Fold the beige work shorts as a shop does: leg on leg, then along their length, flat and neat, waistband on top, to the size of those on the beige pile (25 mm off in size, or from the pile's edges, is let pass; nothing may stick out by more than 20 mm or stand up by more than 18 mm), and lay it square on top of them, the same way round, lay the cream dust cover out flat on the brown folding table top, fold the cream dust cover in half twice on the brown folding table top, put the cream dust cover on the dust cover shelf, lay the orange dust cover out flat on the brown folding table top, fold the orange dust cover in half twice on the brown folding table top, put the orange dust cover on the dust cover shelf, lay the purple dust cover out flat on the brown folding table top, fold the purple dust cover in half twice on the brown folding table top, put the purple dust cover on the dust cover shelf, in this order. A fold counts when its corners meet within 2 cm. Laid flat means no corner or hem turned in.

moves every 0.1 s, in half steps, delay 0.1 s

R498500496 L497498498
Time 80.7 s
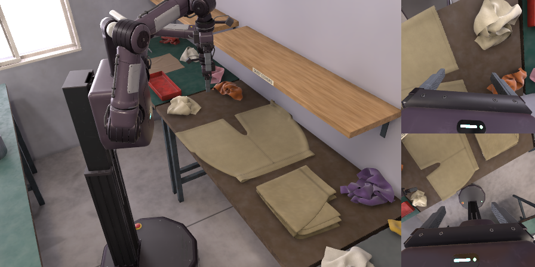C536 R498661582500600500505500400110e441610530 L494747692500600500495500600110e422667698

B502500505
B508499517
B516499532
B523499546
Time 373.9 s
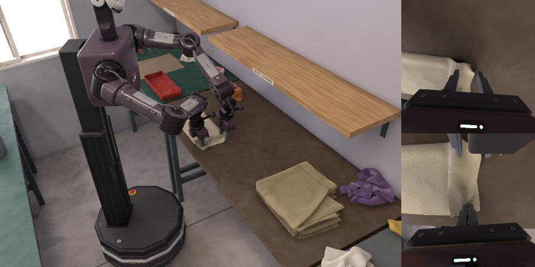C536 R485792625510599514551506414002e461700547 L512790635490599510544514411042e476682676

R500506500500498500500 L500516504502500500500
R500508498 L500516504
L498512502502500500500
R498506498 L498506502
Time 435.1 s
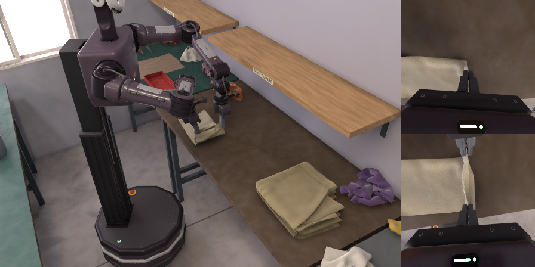C536 R481779633525597502540491409002e469691562 L510779644497599490540492409003e476679708

B496507500
B490518500
B483530500
B478540500
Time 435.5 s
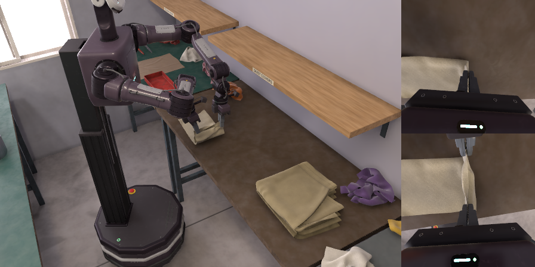C536 R478779637525597502540492409002e465691569 L508779648497599490540492409003e472679715

B474547500
B472551499
B472551499
B475547500
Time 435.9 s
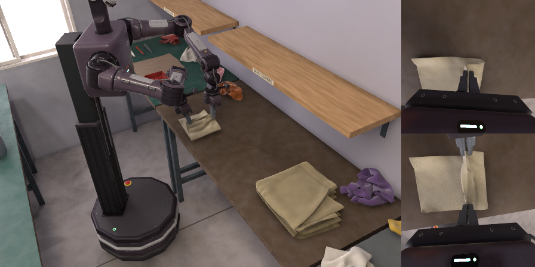C536 R467779660525597501540491409002e454691592 L497779671497599489540491409003e461679738

B478539500
B483530500
B490519500
hold
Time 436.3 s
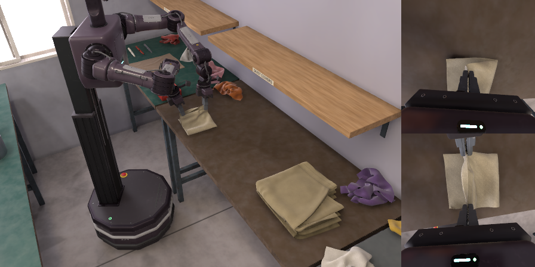C536 R459779677525597501540491409002e447691606 L489779688497599489540491409003e454679752

hold
hold
hold
hold
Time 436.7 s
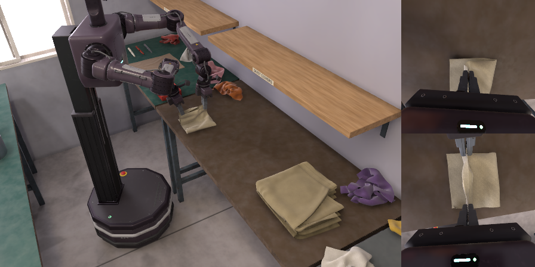C536 R460779676525597502540491409002e447691605 L489779687497599490540492409003e454679752

hold
hold
hold
hold
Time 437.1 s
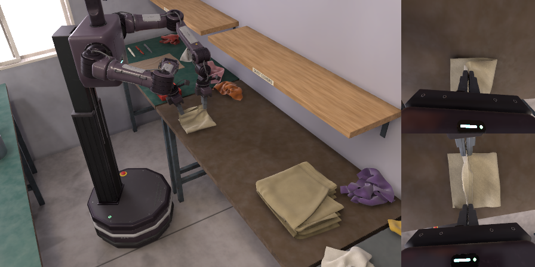C536 R459779677525597501540491409002e447691606 L489779688497599489540491409003e454679752

hold
R496502502496500498500 L496502502498500498500
R492506508494500496500e507492530 L494506506494500496500
R491514512490500496500e512482547 L495514512490500494500
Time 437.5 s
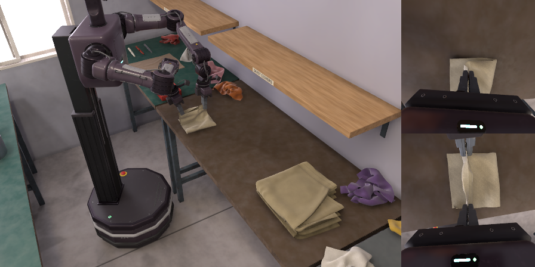C536 R459779677526597500540489409002e448690609 L488780688498599488540490409003e454679754

R489518513488500495500e511480560 L495518514488498493500
R489520513488500495500e507486560 L495520514486498493500
R491522510488500495500e503496556 L497518512488500493500
R490522506488500497500e499502552 L496520510490500492500
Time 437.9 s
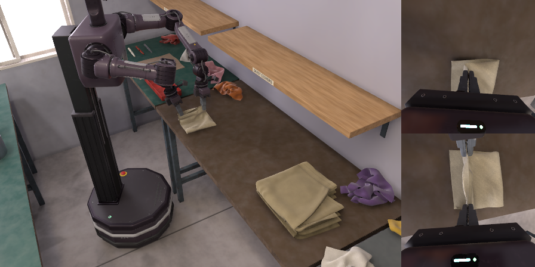C536 R457784680530595491539479410002e450688623 L487784691502598479540480410003e450682763

R490522506490500496500e496502548 L498518506490500494500
R490524506492500496500e496504540 L498520506490500494500
R492522504492500496500e494504540 L500518508492498494500
R492516502494500498500 L502512506494498496500
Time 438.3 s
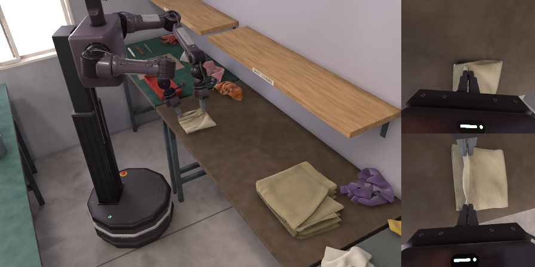C536 R457789682534593484538471412002e449688633 L487788693506596472538472412003e447685768

R492510500 L502506502
R494506498
L502500498500500498500
hold
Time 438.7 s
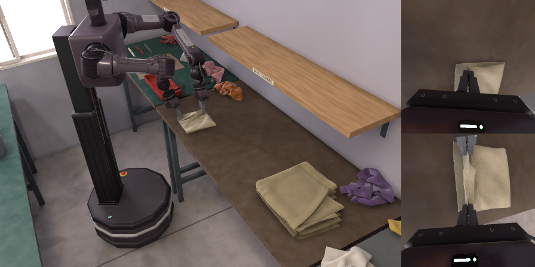C536 R456790683535592482538469413002e448689634 L487790693507595470539469413003e447686769

hold
R492502494 L502498502
R492502490500500500515 L502498502500500500515
R494502490500500500506 L502498502500500500506
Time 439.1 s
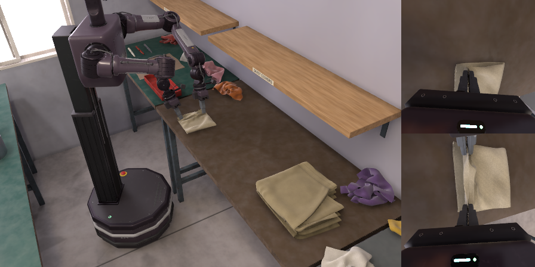C536 R456791682535592482538469413002e448689634 L487790694507595470538469413003e447686769

R494502494
R494500498500500502500
hold
hold
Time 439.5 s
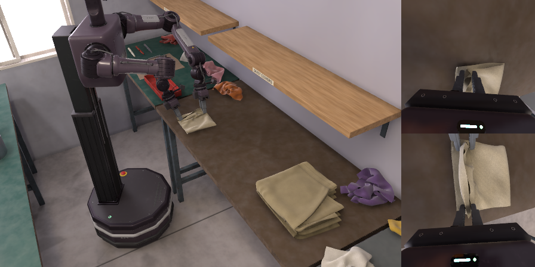C536 R456791682534592482538469413006e448689634 L487790694507595469538469413010e446686769

hold
hold
hold
hold
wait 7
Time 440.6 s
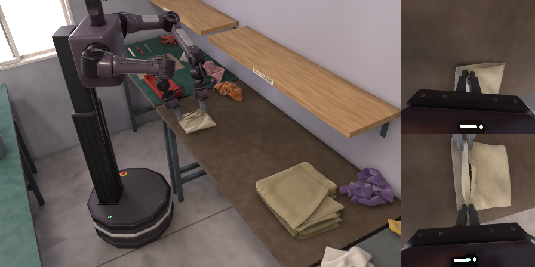C536 R456791682534592482538469413006e448689634 L487790694507595469538469413007e446686769

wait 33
R498500498500500500508 L498498498500500500507
R496498500 L498496500
R496496502500500500514 L496496502500500500513
R496494504 L496494504
R496494504500500500521 L496494504502500498520
R496494502 L496494504
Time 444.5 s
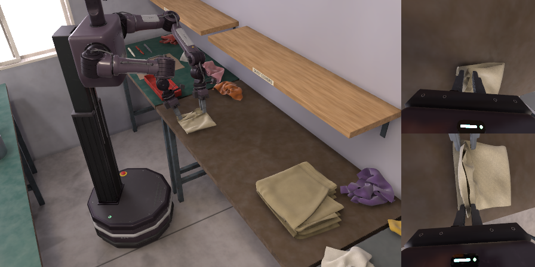C536 R455790683534592482538469413027e448689635 L487789695508595470538469413027e446685770

R496496502500500500507 L494496504500500500507
R496496502 L494496502
R496494504 L494494502
R496494504 L496494504
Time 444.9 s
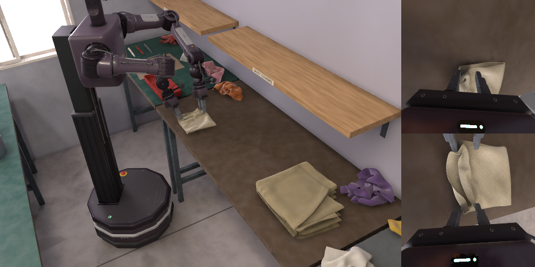C536 R455789684534592482538469413034e448689635 L486789696508595470538469413034e445685772

R496494504 L498494504
R496488502 L496488502
R496480502 L496480500
R498472500502500500500e504470504 L496472500
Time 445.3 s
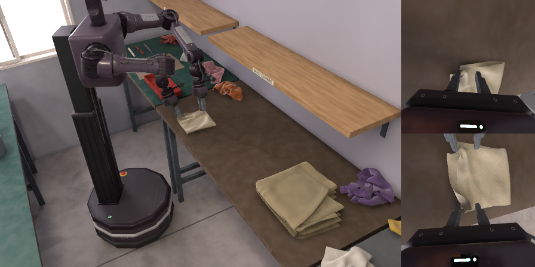C536 R454787685534592482538469413034e448688636 L486786697508595470538469413034e445684773

R498466498504500502510e508454498 L496464502504500502510
R500468496514500507500e512460459 L496464502512500505500
R502472494525500513516 L496470500518500509516
R506480490529500515500 L498478498523500513500
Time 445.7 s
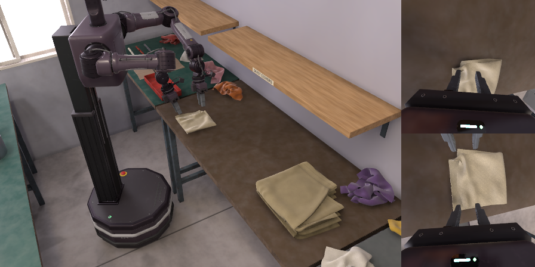C536 R455780685529595492540480410046e450679627 L485779698504597477539477411034e447679770

R504486490529500515500 L498484500523500513500
R502490496523500511500 L496490502518500509500
R500492500514500505500 L496494504512500505500
hold
